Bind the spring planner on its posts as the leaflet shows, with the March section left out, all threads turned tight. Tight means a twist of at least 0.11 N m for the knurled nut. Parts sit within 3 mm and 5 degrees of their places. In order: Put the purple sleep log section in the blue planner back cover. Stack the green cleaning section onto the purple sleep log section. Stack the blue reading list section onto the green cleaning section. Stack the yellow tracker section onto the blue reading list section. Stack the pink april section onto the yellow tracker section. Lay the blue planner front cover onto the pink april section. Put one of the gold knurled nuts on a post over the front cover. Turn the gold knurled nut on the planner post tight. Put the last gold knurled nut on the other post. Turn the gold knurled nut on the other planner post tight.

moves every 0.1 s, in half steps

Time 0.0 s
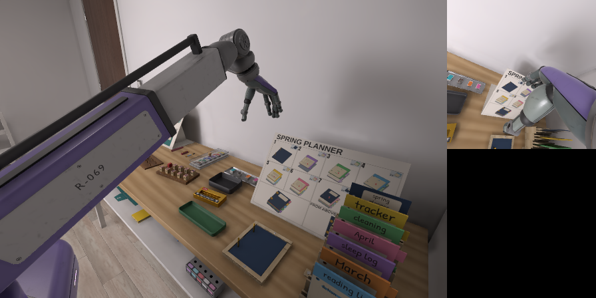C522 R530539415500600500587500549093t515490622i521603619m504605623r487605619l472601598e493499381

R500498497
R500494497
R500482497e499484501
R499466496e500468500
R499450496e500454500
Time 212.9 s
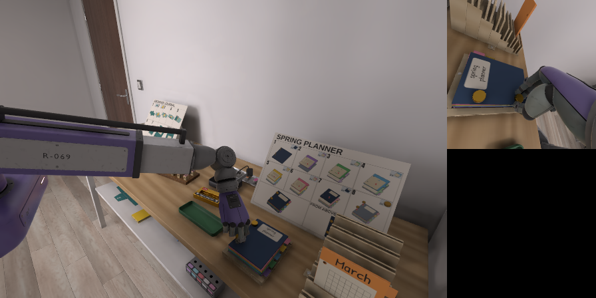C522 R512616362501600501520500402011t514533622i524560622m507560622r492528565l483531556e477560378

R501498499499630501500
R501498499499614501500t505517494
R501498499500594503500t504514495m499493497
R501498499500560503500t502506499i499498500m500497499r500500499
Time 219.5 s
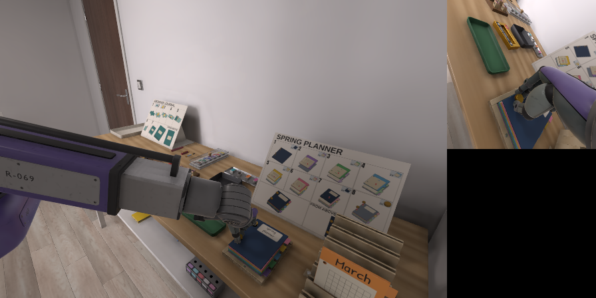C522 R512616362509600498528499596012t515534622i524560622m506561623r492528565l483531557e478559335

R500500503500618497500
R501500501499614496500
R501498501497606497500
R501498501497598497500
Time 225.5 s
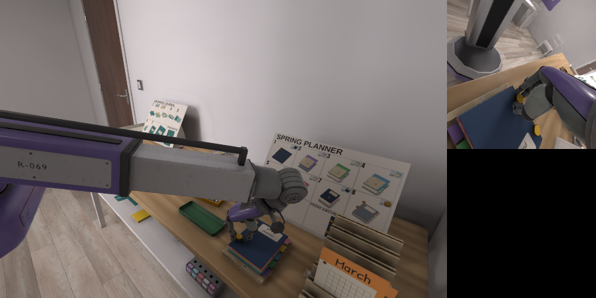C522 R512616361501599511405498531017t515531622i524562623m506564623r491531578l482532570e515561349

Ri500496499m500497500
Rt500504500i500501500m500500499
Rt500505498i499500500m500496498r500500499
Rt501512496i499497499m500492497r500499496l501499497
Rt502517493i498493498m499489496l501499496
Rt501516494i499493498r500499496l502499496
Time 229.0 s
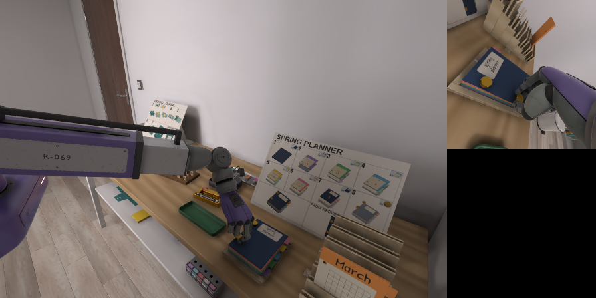C522 R512616362493600494550498413012t516534621i524560622m506561623r492529564l483531556e476560378

R503498494497626503500
R502498493499626501500
R500496494499614501500
R499496496500596503500t501514495
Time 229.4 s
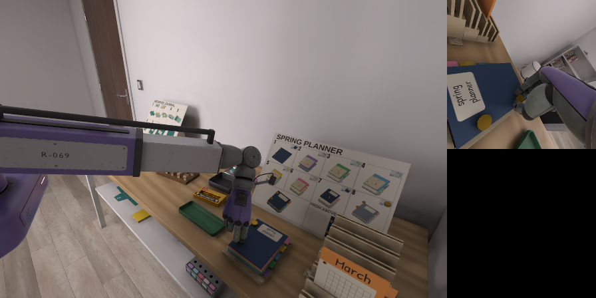C522 R513616362491600501472498404012t515534621i524560622m506561623r492529564l483531556e498561381

R500496497500566503500t500507498i499497499m500496498r500500499
R500496497500534503500t500499500i500501500m500500499r501500500
Rm500501500r499500500
Ri500501500r499500500
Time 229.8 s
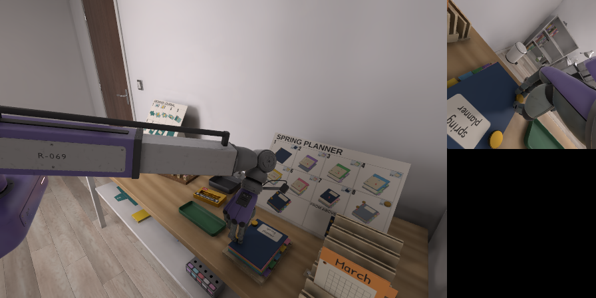C522 R513616362491600503446498416015t515532621i524561622m506563623r492529565l483531556e506561378

R499498499t501500500i500501500m500501500
Rt501498500i500502500m500501500
Rt500497500i500502500m500502500
Rt500499500i501500500m500500499
R499494499500482500500t500497500i500504501m500504500r500500503l499500504
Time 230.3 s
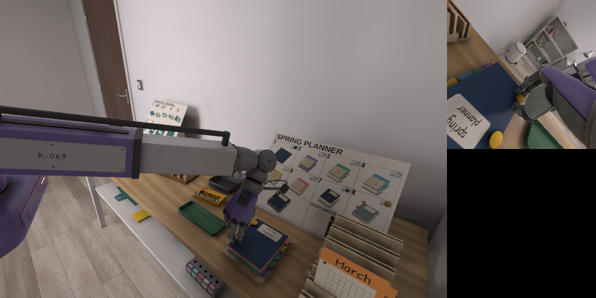C522 R513616362490599503446498416019t515530622i524563622m506565623r491528565l483531556e506561378

R500490500500456500500t500495500i500507501m500506500r500501506l499500506
R499488501500424500500l500500507
R497490503500398500500t500496500l500501509
R497494503500382500500r500501503l500501507
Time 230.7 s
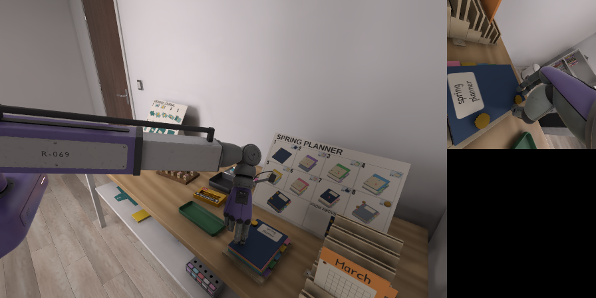C522 R513614362489599498495498400031t515525622i524570623m506571623r492530572l482532565e495559382

R497496503500376500500i500501500r500501503l500501504
R497498503499374499500r500501503l500501502
R494500503499372499500r500501503l500501502
R493500501500372497500r500501503
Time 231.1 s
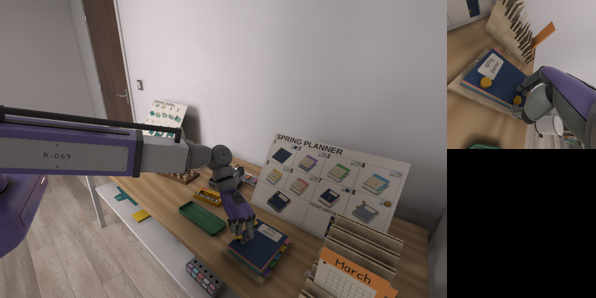C522 R512614362493599490569498428032t515524622i524571623m506571623r492531576l482533568e474559377

R494498500501374499500
R494498500501378499500l501500503
R494498500501386499500
R494498497503394500500l500500501
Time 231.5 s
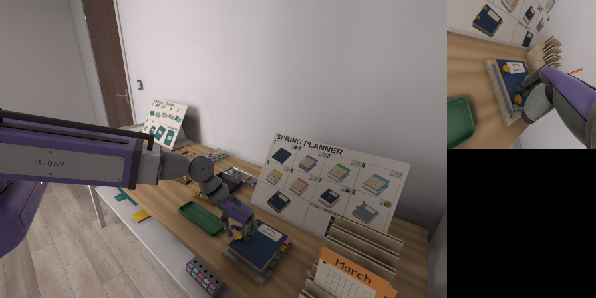C522 R512614363500599488600499496032t515524622i524571623m506571623r492532578l482533570e461558362

R496498496504398499500l500500501
R499498496504402499500
R499498496503398497500
R499496496503392497500
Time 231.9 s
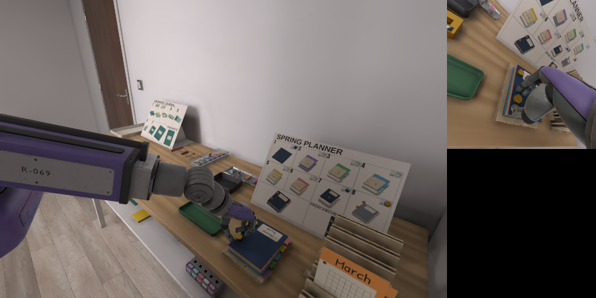C522 R511614362507599491582499558032t515524622i524571623m506571623r492532578l482532571e462558347

R500496497504386499500
R502496496504380502500
R502498496504376502500
R502498496501374501500
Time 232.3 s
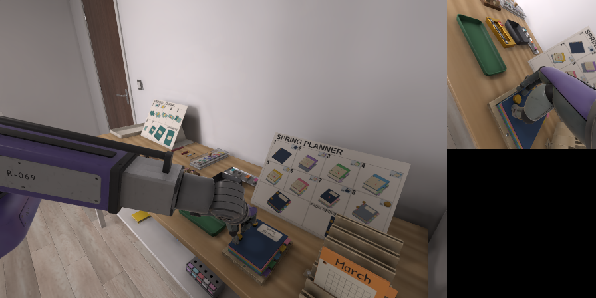C522 R511614362511599499518499598032t515524622i524571623m506571623r492532578l482532571e478558335

R502498496501376501500
R503498494500374503500
R503500494501374504500
R503498497501374504500
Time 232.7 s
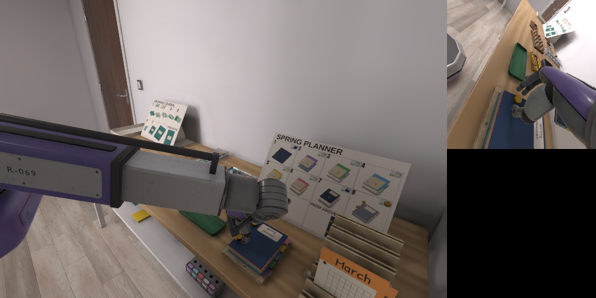C522 R512614361509599507440499580032t515524622i524571623m506571623r492532578l482532571e500559336

R504500499501382504500t500502501i500498500m500498500
R503506500500400503500t500503499i500497499m500497499l501500500
R503510500498428504500t500500501i500498500m500499500
R500508500499460501500t500503500i500496500m500496500
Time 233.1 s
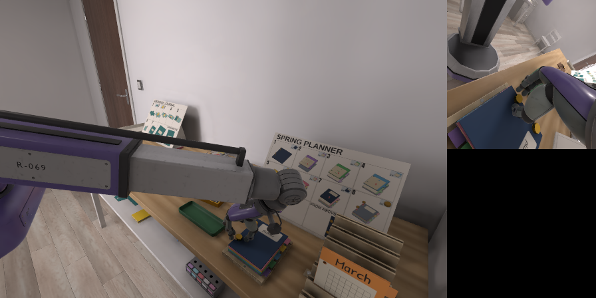C522 R512616361502599511406498533028t515526622i524569623m506569623r492532578l482532570e513560347

R499502499499486501500t500503500m500496500
Rt500505500i500495500m500495500
Rt500505500i500495500m500495500
Ri500495499m500495500
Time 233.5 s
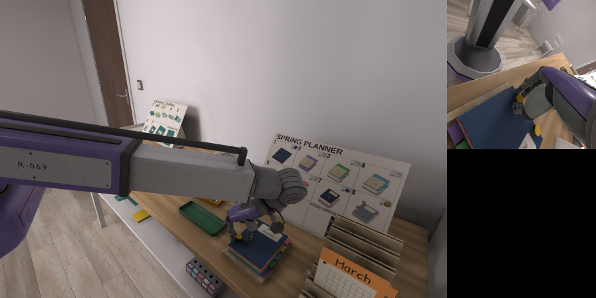C522 R512616361501599510405498531017t515531622i524563623m506563623r492532578l482532570e514561349

Rt500504500i500495499m500495500
Rt500505500m501500500
Rt500503499i499502500m500498499
Rt500509497i499499500m500494498r500499497l500500498
R500500500t501515494i498495499m499490496r500499496l501499496
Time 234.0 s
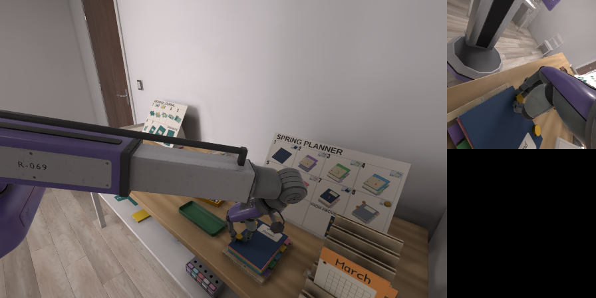C522 R512616361501599510405498531014t515533622i524562623m506562623r492531577l482532569e514561349

Rt501511496i499495499m500492497r500499496
Rt501512496i499494499m500491497r500499496l502499496
Rr500499496l502500496
Rr500499496l501500496
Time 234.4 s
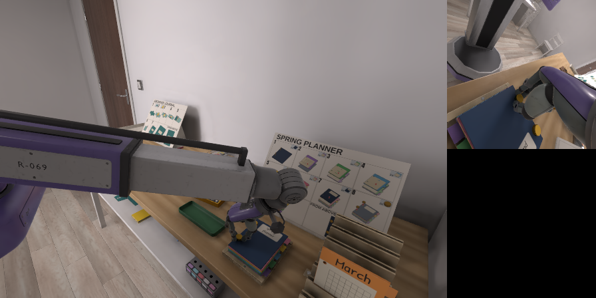C522 R512616361501599510405498531012t515533622i523560622m506562624r492530573l484531564e515561349

Rr500499496l501499496
Rm499491496r500499496l500499496
R499498499500502500500r500499496l500500496
R499498499500524500500r500499496
R497498500500552500500r500499496l500501498
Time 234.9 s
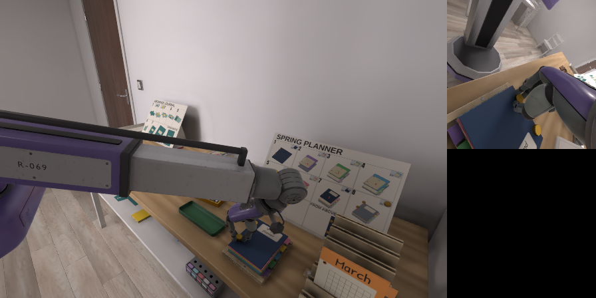C522 R512616361501599510406498534012t515533622i523560622m505561623r492529568l483531558e514561348

R496498498500586500500
R494498500501610499500r500500497
R496500501501620499500t501514495
R496500501501624499500t501515494i499494498m500490496
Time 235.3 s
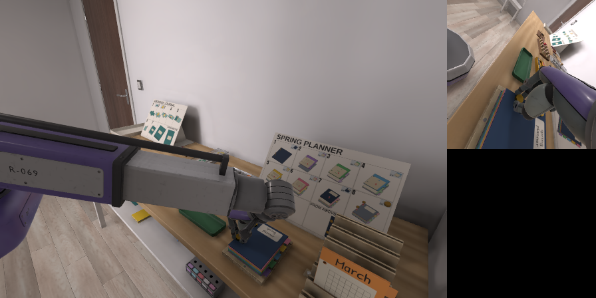C522 R512616362507600507445498584012t515533622i523560622m505561623r492528565l483531557e502561337

R497500503501626499500t502517493i499493498r500501498
R497498503500626497500
R498498504500626497500m500490495
R498498504500624497500
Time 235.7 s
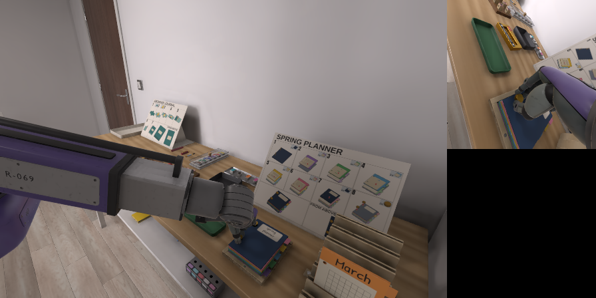C522 R512616362510600499524499597011t516534621i524560622m505561623r492529564l483531557e480560335

R500500503500620497500
R500500503500614497500
R500500503499606496500
R500500503497600497500
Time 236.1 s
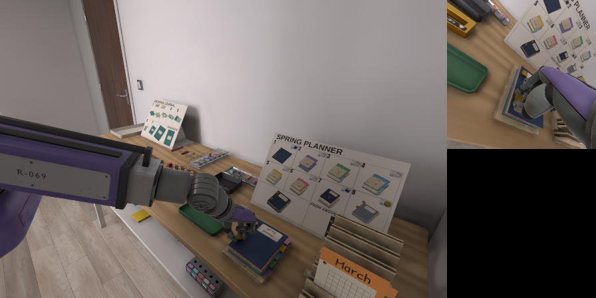C522 R511616362506600493584499555011t515534621i524560622m505561623r492529564l483531557e463559345

R503498503497594497500t501515495i498492498
R503498503499596499500
R504498502497600497500
R504498499497608497500
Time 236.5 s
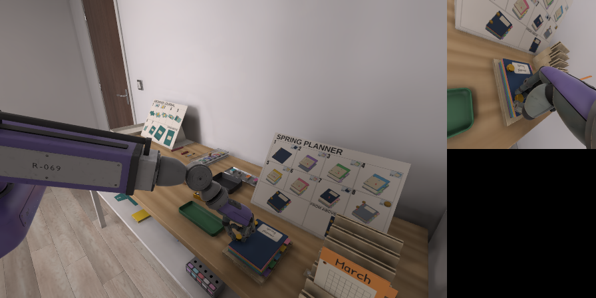C522 R512616362500600491600499494011t515534622i524560622m505561623r492529564l483531557e460559359

R506498497496616498500
R506498497496622498500
R506498497496624498500
R504496496497626500500
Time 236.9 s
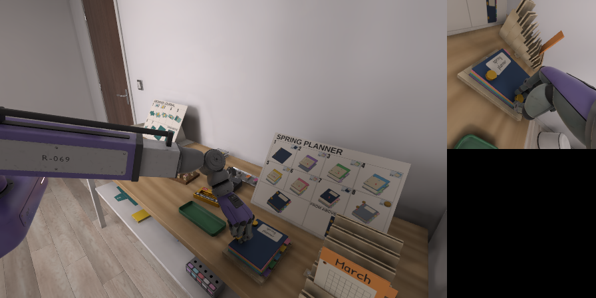C522 R512616362494600493568498426011t515533622i523559622m505561623r492529564l483531557e471560375

R503498494497626500500t502517493m500490496
R502498496497626503500
R502496496497626503500
R500496494498614504500
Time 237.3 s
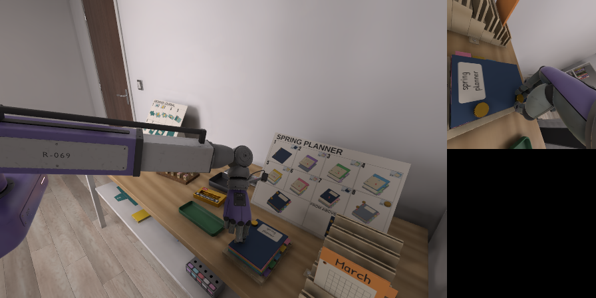C522 R512616362491600499493498400012t511533622i524559622m506561623r492529564l483531557e492561382

R500496494500598503500t508518493
R502496496500570503500t506509497i499497499m500496498
R502496496499536501500t502499500i499500500m500501500r500500501
R500496497499512501500t501498500i499500500m500501500r500500501
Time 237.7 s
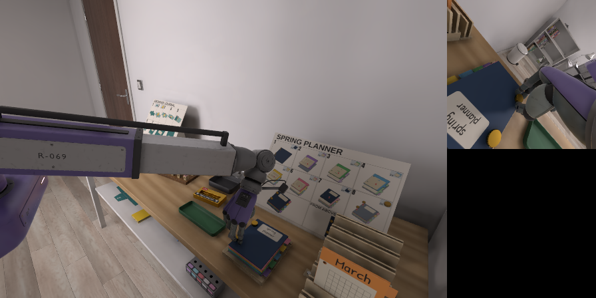C522 R512616362491599503447498415012t510534621i524561622m505561623r492529564l483531557e505561378

Ri500501500m500501500r500500499
Rt501499500r500500499
Rt501499500m500501499
Rt500496500i500504500m500504499
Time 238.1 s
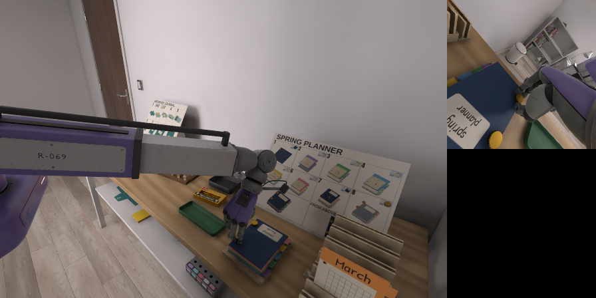C522 R512616362490599503446497416016t510531621i524562623m505563623r493529565l483531557e506561378

Ri500503500
Rt501497500m500503500r500500502l500500502
Rt503500500i500501500r499500503l500500507
R500496500500486500500t504497500i500505500m501504500r499501509l500500505
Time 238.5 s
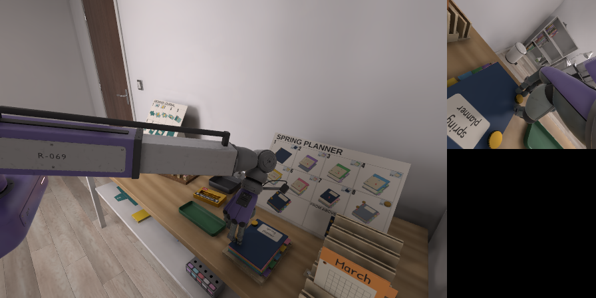C522 R512616362490599503446497416023t511528621i524565623m505567622r493529567l483531559e506561378

R500490500500460500500t503496500i500506500m501504500l500501508
R499488501500428500500r499501506l500501505
R497490503500400500500
R497494503500382500500r500501503l500500502
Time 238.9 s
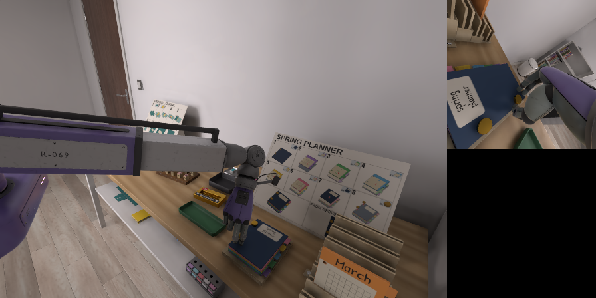C522 R513615362489599499483498402031t514524621i524571623m506570623r491530575l482532566e496560382

R497496503500374500500l500501502
R496498501500374500500t501500501r500501502l500501502
R496498501501374499500l500500504
R496500501500374497500l500500503
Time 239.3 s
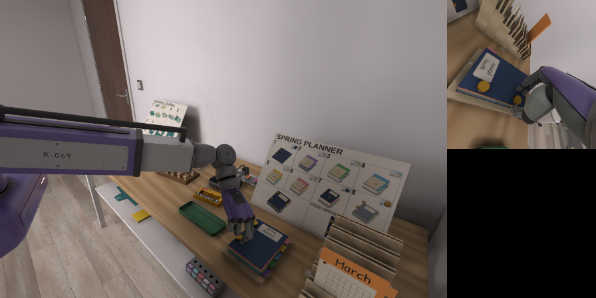C522 R512614362492599492560498420032t515524622i524571623m506571623r491531578l482533568e474559377

R494498500500374497500l500500502
R493498498501378499500
R493498498501386499500
R496500498503394497500
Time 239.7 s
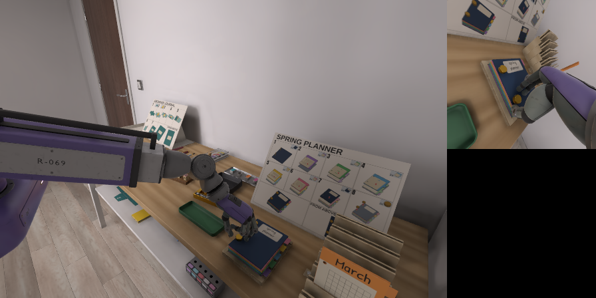C522 R512614362499599488599499486032t515524622i524571623m506571623r491531578l482532570e461558362

R496498498503398497500l500500501
R497498494503400500500
R497498494503400500500
R500498494503394500500
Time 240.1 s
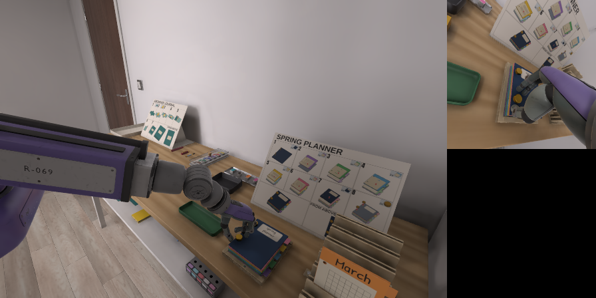C522 R511615362506599490587500549032t515524622i524571623m506571623r491531578l482532570e462558347

R500496497504386499500
R500496497504382499500
R502496496503376500500
R502498496504374502500
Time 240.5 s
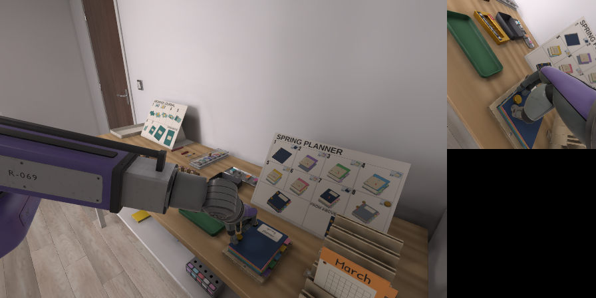C522 R511614362511599497530499595032t515524622i524571623m506571623r491531578l482532570e476558335

R503498494503374503500
R502498496503374503500
R502498496500376503500
R503500497500374503500
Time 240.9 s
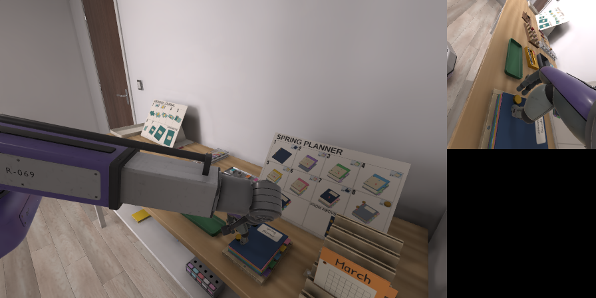C522 R512614362510599506460499592032t515524622i524571623m506571623r491531578l482532570e499559336

R504502499498382504500t500503500m500498501
R504506499498396504500t500502499i500502500m500500501
R501510499500424503500t500507498i500499500m500498499r500500498l501500499
R500506500500456503500t500502500i500500501m500498500r500500499l500500501
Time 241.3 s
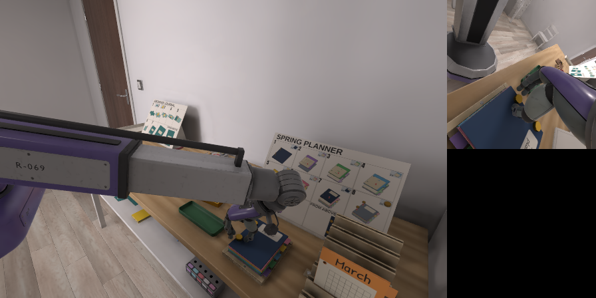C522 R512615361503599511407498537029t515527621i524572623m506570623r491531578l482532570e513560347

Rt500503501i500498501m500494500
Rt500502501i500496500m500496500
Rt500504500i500493500m500495500
R499500499t500505500i500492499m500495500l501501500
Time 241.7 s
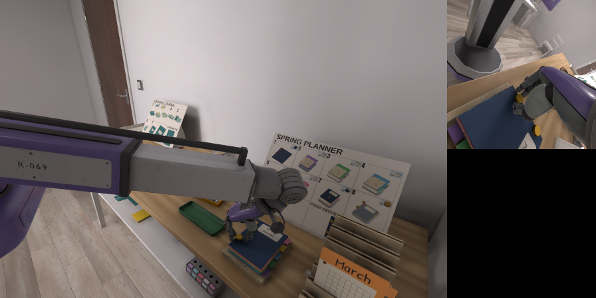C522 R512616361501599510405498530020t515530622i524567623m506564623r491531578l481532571e515561349

Rt500504500i500494499m500495500
Rt500499500i500494499m500500499
Ri500497500
hold
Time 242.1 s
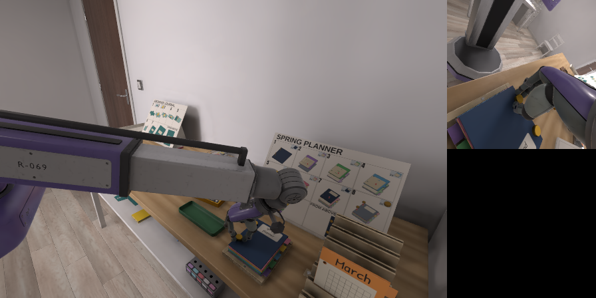C522 R512616361501599510405498530016t515531622i524561622m507564623r491531578l482532570e515561349

Rt501507498i500501500m500495499
Rt501514496i499497499m499491498r500499496l501499497
Rt502519493i499494498m499489496
Ri499493498r500499496l502499496
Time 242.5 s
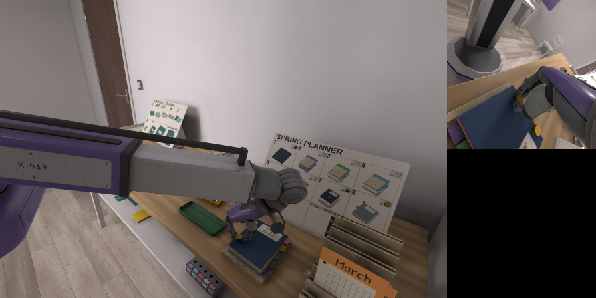C522 R512616361501599510405498530012t515534621i524560622m506562623r492531575l482531567e515561349

Rm500489496r500499496l502500496
Rr500499496l502500496
Rt501516494r500499496l501499496
Rr500499496l501499496
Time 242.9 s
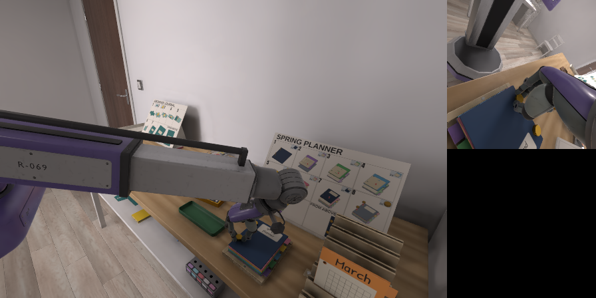C522 R512616361501599510405498530012t515534621i524560622m507562623r492529571l483531562e515561349

hold
R499498499500502500500m499489495r500499496l501500497
R497498500500522500500
R497498500500550500500r500500496l500500498
R494500500500582500500
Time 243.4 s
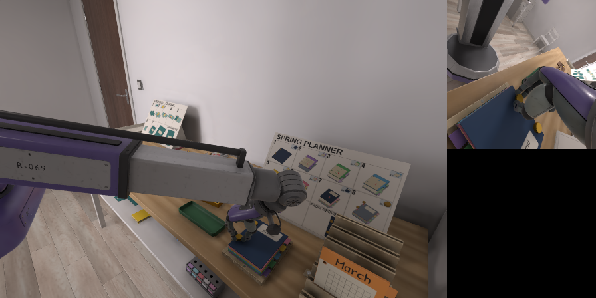C522 R512616361502599510408498538012t515534621i524560622m506562623r492528568l484530559e513561346

R496500501501606499500r500500496l500501499
R496500501500620497500
R496500501501624499500
R496498501501626499500
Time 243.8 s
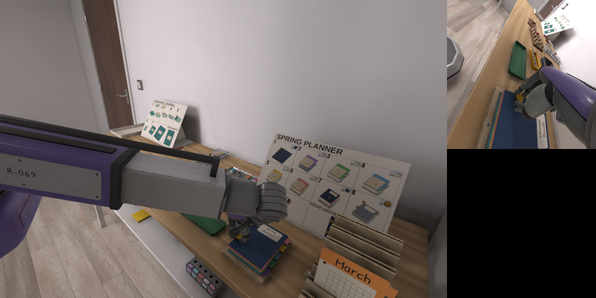C522 R512616361509599505461499592011t514534621i524560622m506562623r492528565l483531557e497560335

R497498503501626499500
R498500504500628497500
R498500504500626497500
R498500504500620497500
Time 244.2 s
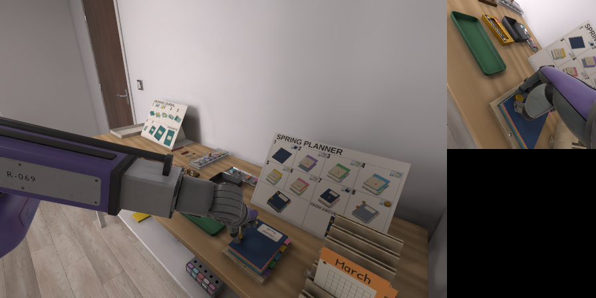C522 R511616362509600497541499591011t514534621i524560622m506562623r492528565l483531557e475560336

R500500503500614497500
R501500501500608497500
R503500503499600496500t504515494m500489495r500500498
R503500503497596497500
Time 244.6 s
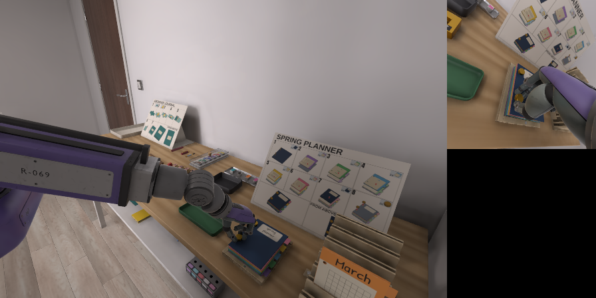C522 R511616362505600492591499542011t514535621i524560622m506562623r492528564l483531557e462559348

R503500503497596497500
R504500502499600499500
R504500499497606497500
R504498499497616497500
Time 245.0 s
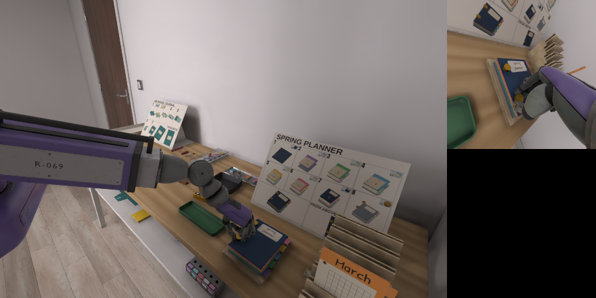C522 R512616362499600491598499479011t515534621i524560622m506561622r492528564l483531556e461559362

R506498497496624498500
R506498497497626500500
R506498497497626500500
R504498496497626500500
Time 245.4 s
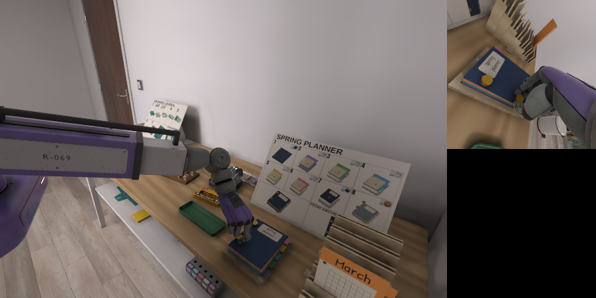C522 R512616362493600494553498415011t515534621i524560622m506561622r492528564l483531556e475560378

R504498496497624503500
R503498494498626504500
R502498496500618503500
R500496494500600503500t507517494
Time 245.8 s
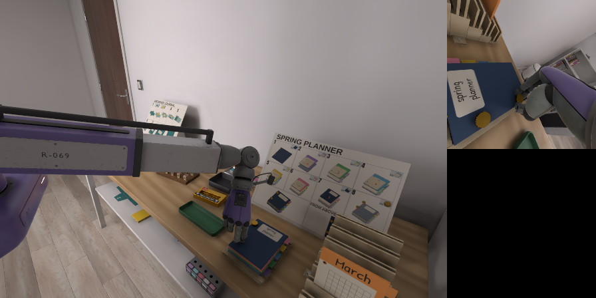C522 R512616362491600501476498403011t509533621i524559622m506561622r492528564l483531556e497561381

R500496497500574503500t507510498i499498500m500494498r500500499
R502498496500540503500t502500500i500499500m500499500r500500499l501500500
Rt500499500i500500499m500501500r499500500l499500500
R500498497t500498500r499500500l499500500
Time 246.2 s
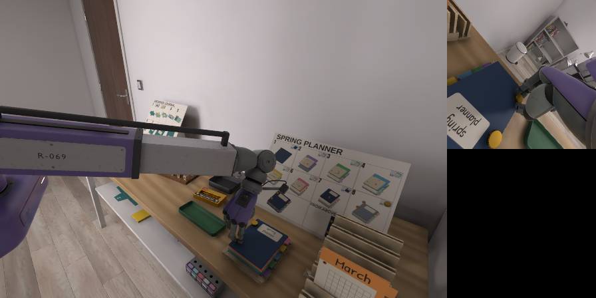C522 R512616362491599504446498416014t510533621i524560622m507562623r492528564l483531556e506561378

Rt501499500i500501500m500501500r500500499l500500501
Rt501499500m500501500r501500500l501500500
Rt501497500i500506500m500503499
Rt501497500i500504500
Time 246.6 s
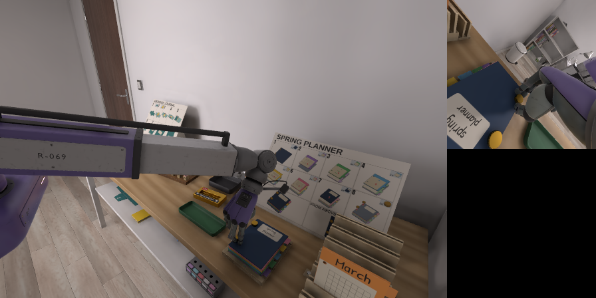C522 R512616362490599504446498416019t510530621i524563623m507565622r493528564l483531556e506561378

Ri500501500
Ri500498499
R499496499500488500500t501496500i500501500m500503501r499500503l500500502
R500490500500464500500t503495500i500505500m500505501r499499505l500499506
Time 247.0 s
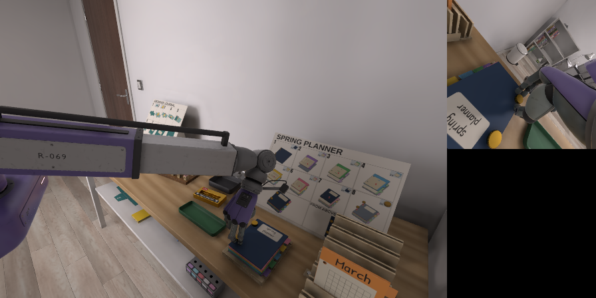C522 R512616362490599503450498413023t511527621i524564622m507567622r492528566l483531557e505561378

R499488501500432500500t503496501i500507501r499502509l500500506
R497490503500402500500r500501506l500501509
R497494503500384500500t502499500i499503500r500501504
R497496503499376499500t501500500r500501503l500501504
